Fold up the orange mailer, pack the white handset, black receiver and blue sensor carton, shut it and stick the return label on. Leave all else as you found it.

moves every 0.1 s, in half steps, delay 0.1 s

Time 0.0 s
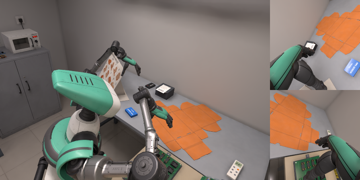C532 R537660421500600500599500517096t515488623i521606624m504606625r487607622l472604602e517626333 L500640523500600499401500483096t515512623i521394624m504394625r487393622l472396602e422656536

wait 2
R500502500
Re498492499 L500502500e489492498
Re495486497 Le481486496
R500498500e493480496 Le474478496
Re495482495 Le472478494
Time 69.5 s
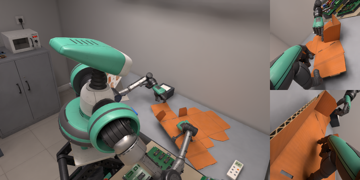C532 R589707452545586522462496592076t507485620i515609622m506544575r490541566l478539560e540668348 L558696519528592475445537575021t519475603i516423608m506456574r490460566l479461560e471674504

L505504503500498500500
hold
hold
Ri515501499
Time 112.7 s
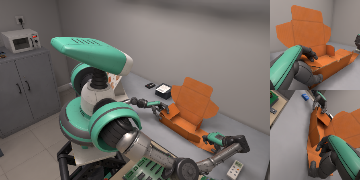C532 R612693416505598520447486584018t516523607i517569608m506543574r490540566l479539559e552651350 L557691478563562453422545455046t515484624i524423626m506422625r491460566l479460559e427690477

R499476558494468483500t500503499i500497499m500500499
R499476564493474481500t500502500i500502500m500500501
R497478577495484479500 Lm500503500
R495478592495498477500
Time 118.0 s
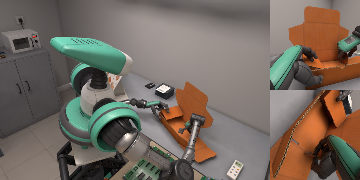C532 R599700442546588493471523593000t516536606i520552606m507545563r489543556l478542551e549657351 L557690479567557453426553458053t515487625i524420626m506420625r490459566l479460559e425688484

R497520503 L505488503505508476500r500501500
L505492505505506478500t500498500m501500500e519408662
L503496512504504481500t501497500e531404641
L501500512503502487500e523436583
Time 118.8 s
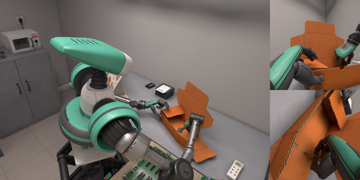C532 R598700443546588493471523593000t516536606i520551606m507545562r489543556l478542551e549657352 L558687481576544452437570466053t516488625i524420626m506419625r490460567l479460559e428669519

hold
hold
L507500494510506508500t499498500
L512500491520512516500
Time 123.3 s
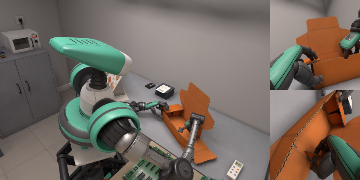C532 R599700443546588492471523593000t518535606i519553607m507545563r489543556l478542551e549657353 L559692485580551468440575471054t515487625i524420626m507417625r490460567l479461560e424682500

Rt500493500i499509500m500500503r500500503l500500503 Lm499516497
Rm500499508r500499504l501498505 Lr500501500
Rt500499500m500500506r501497504l501499503 Lm499517497
Rt500504500m500500506r500498506l501498505 Lr500500499
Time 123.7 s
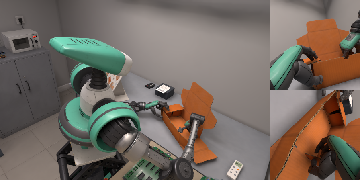C532 R599701443546589492471523593010t518527606i518562607m507545566r490542559l478541554e549657353 L559692485580551468440575471054t515487625i524420626m507417625r490461566l479461560e424681501

Rm500499505 Lm499517496
R502500501t499498500i499505500r500500504l501499504 Lm499518496
R500484500t499491500i499510500m500500502
R498468499t498489501i498513500m500500501
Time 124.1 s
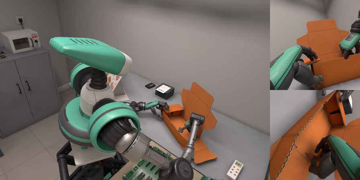C532 R599700443546589492471523593008t518530606i518563607m507543574r490540564l479539559e549657353 L559692485580551468441575471054t515487625i524420626m507417625r490460566l479461560e424681501

R496458499t499491501i499510500r500500501 Lm499519496
R493460497503502503500t498494500
R485466487511510514500
R478472476522516524500t500498499e489496451 Lm499520496
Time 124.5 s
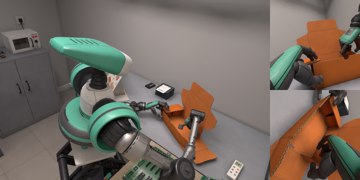C532 R597693443545589492471523593026t516519607i516576608m507543574r490540566l479539560e550655351 L559692485580551468441575471054t515487625i524420626m507418625r490460565l479461560e424681501

R472478470530520530500 Lr501501501
R472480468530522532500
R467484465526524533500 L505532495m498520496
R462490462520524532500 Lm498521496
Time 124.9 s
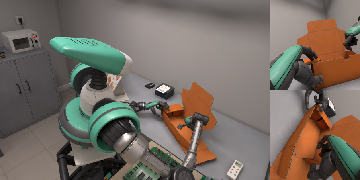C532 R591688437529596504482501598028t516517607i516577608m507543574r490540566l479539560e546655340 L559692485580551468441575471053t515487625i524420626m507418625r490460566l479461560e424682501

R453506458508526533500 Lm498521495
R452526460498524533500
R469558474493516524500
R490578492495504514500 Lm499522495
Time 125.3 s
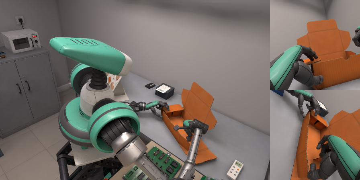C532 R580688429509599508500492600028t516517607i516577608m507543574r490540566l479539560e540654329 L559692485580550467441575471053t515487625i524420626m506418625r491460566l479461560e424681501

R503564503495482505500
R506530509498462500500
R506506509500450498500 Lr499500500
R506504509500448500500 Lm499523494
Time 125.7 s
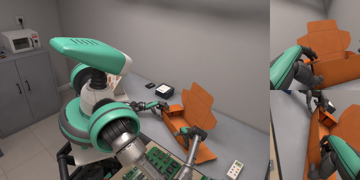C532 R578699428503600506491495599028t516517607i516577608m507543574r490540566l479539560e540657331 L559692485580550467441575471053t515487625i524420626m506418625r491460566l479461560e424681501

R509502510501450496500 L505532495
R513502513504450491500 Lr500500501
R514502517507452486500 Lm498523494
R515502519507452486500
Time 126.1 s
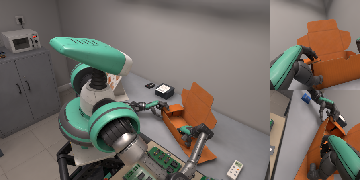C532 R579699430504600508457494590028t516517607i516577607m507543574r490540566l479539560e544658339 L559692485580550467441575471053t515487625i524420626m507418625r490460565l479461560e424681501

R514504523507452488500 Lm498524494
R510504526506452492500
R506504534503460495500t499500500
R503502540502472500500 Lm498524493
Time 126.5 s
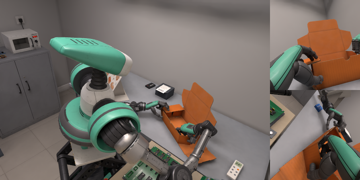C532 R582699434507598516430493571028t517517607i516576607m507543574r490540566l479539560e547658348 L559692485580550467441575471053t515487625i524420626m507418625r490460566l479461560e424681502

R503502549501496504500i500501500 Lr501500501
R504502551500520510500
R505500548499536515500 Lm498525493
R504498542502542516500
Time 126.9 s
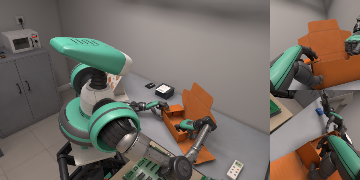C532 R582698443503598518427491567028t516517607i516577607m507543574r490540566l479539560e549658357 L559692485580550467441575471053t515487625i524420626m507418625r490460566l479461560e425681502

R502500528500530510500 Lm498525493
R504498509501516504500e500498490
R515484484498516500500 Lr500501500
R528464463498528500500 Lm498526493
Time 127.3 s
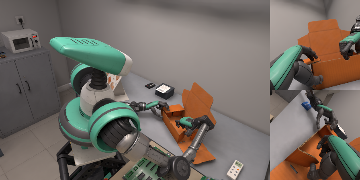C532 R582698448500598517443486581029t516517607i516577607m507543574r490540566l479539560e549660358 L559692484580550467441575471053t515487625i524420626m507418625r491460566l479461560e425681502

R527446457495536503500 Lr499501500
R519442457493538504500
R513460443491552506500
R514490421490570509500 Lm497526492
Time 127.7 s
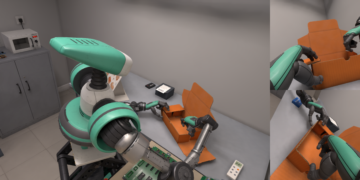C532 R586688440502599514462488592028t516517607i516577607m507543574r490540566l479539560e548656348 L559692484580550467441575471053t515487625i524420626m507419625r490460566l479461560e425681502

R513506407492582510500 Lr500500501
R512508409492584510500
R507508424492584510500
R503508444494586510500 Lm499527492
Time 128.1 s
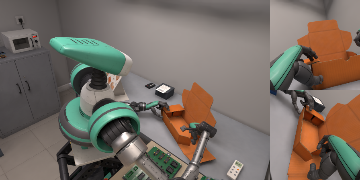C532 R587687423503600507513493599028t516517607i516577607m507543574r490540566l479539560e541652327 L559692484580549467442576471053t515487625i524420626m505418625r490460566l479461560e425681502

R498506472496588507500 Lr500499500
R490508494496588507500
R490508509495590505500 Lr501499500
R492506510497586505500
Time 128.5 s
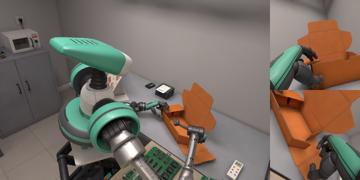C532 R586688415501600502566498575028t516517607i516577607m507543574r490540566l479539560e536648319 L559692484580549466442576471053t515487625i524420626m505418625r490460566l479461560e425681502

R498502509499558502500
Lm499528492
hold
R503504503
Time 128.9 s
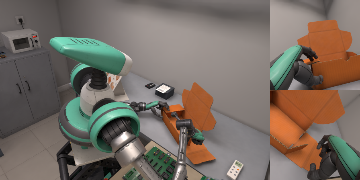C532 R585688416500600501591499542028t516517607i516577607m507543574r490540566l479539560e537654325 L559692484580549467442576471053t515487625i524420626m505419625r491459566l479461560e425681502

Lr499500500
Lm500528492
hold
R507506503
R507506504
